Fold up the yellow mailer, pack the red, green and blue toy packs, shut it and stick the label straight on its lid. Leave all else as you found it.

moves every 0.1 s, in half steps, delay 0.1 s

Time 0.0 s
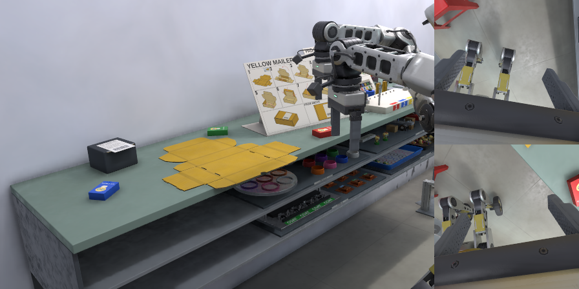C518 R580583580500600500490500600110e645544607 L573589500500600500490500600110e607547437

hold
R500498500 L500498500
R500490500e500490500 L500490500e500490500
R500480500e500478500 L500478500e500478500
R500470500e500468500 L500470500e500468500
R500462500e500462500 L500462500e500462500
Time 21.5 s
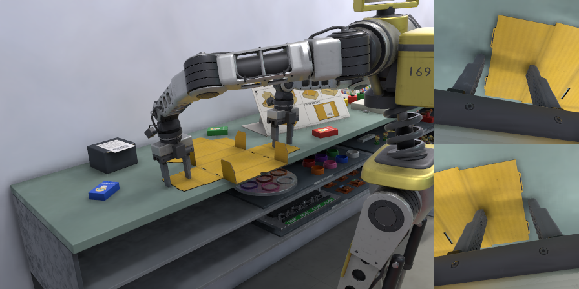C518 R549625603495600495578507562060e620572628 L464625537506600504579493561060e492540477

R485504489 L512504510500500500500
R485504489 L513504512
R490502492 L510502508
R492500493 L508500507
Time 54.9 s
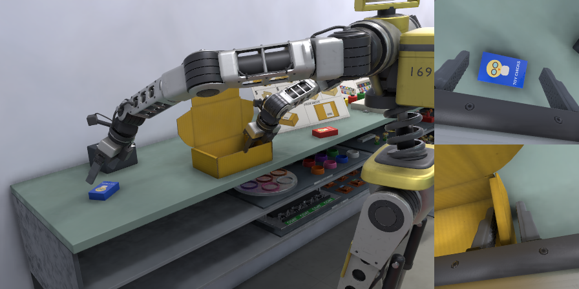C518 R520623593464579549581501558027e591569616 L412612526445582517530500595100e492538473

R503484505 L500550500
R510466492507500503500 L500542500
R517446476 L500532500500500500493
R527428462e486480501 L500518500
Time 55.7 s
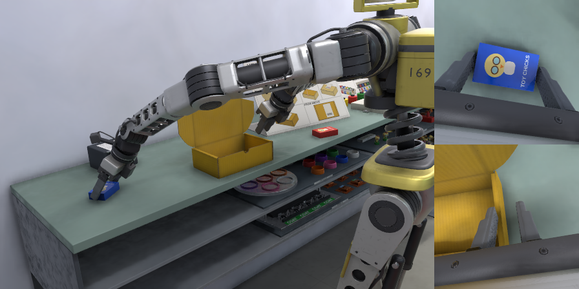C518 R532604588462580547575496566027e591563620 L412623526445582518531500595080e492545476

R590498565492448471534e629450577 L500500500500500500493
R590502565492448471500e638446560
R591504562492450471500e638444542
R591508562492450471500
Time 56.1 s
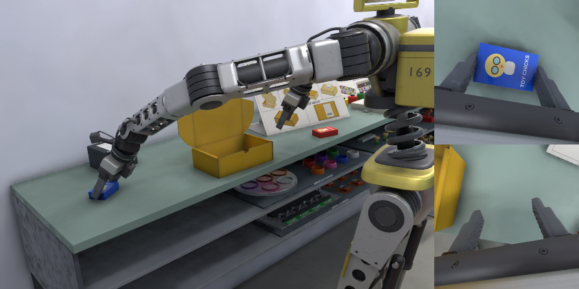C518 R552603602466590528542488590069e618554636 L412623526445582518531500595078e492545476

R589512563491448469500 L500502500500500500493
R590516565491446469500 L500502500500500500504
R590520567491446469500
R592522566494446471500
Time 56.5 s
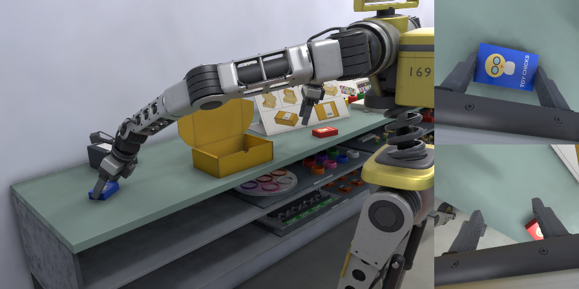C518 R571606616479597511502490599069e646544639 L412623526445582518531500595078e492545476

R590522565494448471500
R577520555493454475500
R558514543493464479500
R534508523497480488500
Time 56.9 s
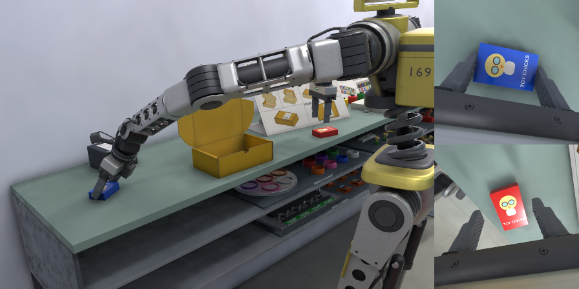C518 R589610628496600500466498594069e660539635 L412623526445582518531500595078e492545477

hold
hold
hold
hold
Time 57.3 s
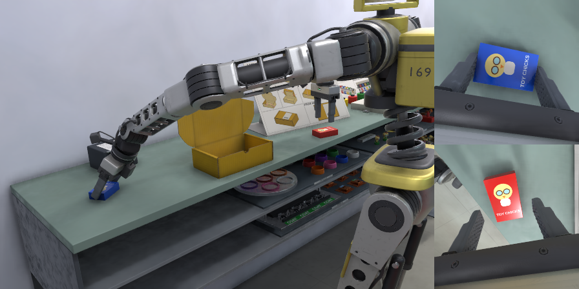C518 R592611630500600500461500592069e662539634 L412623526445582518531500595078e492545477

hold
R502500500
hold
R502500500
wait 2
L500472500e496476493
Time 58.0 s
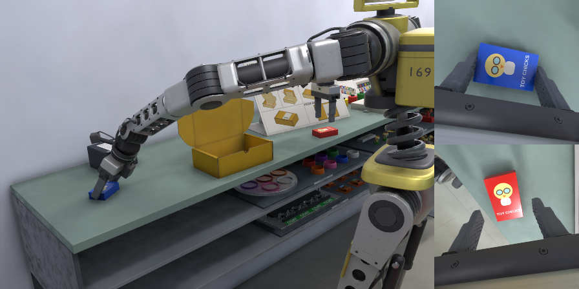C518 R592611630500600500461500592069e662539634 L412623526445582518531500595078e492545477

L504442501500498500500e496452480
L532432507500490500500e497440468
L564442513500482500500
R500500500 L590458518498472500500
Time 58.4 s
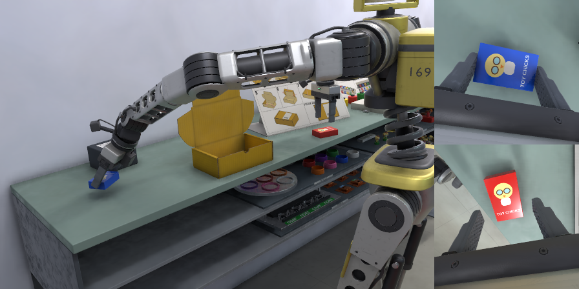C518 R592611630500600500461500592069e662539634 L414613527445582516528500596078e492537473

L603472521500468498500
L609478524500466498500
L611480523500466500500
L612482525500466500500e498484531
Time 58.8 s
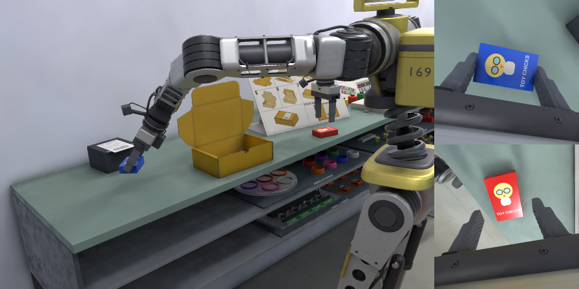C518 R592611630500600500461500592069e662539634 L436606531443582504506500600078e492529469

L609484530500464500500e498486549
L605488541500464498500e500490567
L604494553500466498500e504498583
L597498563498466500500e509510600
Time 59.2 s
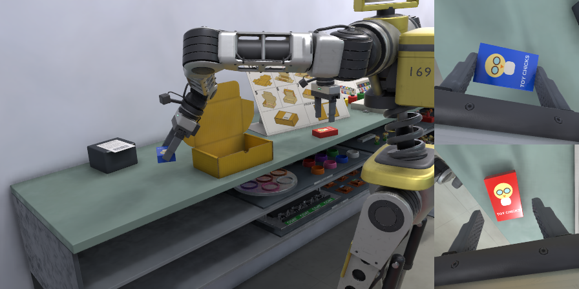C518 R592611630500600500461500592069e662539634 L459602537444582489480499598078e492526478

L594500566498466500500e516516605
L592502568500466498500e527514605
L590502567502468498500
L578500557500472500500
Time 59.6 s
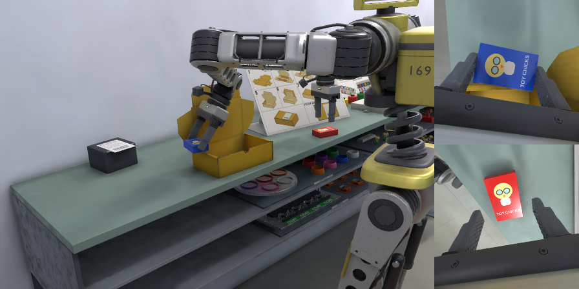C518 R592611630500600500461500592069e662539634 L480602551448582474456500590078e495528500

L560498542500478500500
L534500523
hold
hold
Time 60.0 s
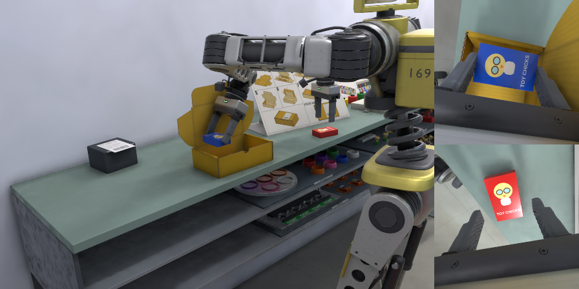C518 R592611630500600500461500592069e662539634 L493602561453582466442500582078e501532514

hold
L495518497500498500500
L492538493
L494556493500498500500
